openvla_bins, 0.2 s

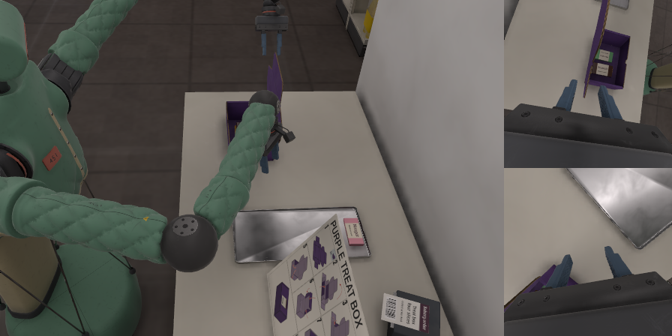R 57 -17 1400, 11 76 64, -47 61 -64, 61. L 70 -413 1606, 1 98 19, -99 3 -10, 40. Base. Camera 1103, 5 -71 -71

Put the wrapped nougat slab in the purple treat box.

158 159 108 126 154 151 142 128 128 128 128 128 128 94 128 128 128
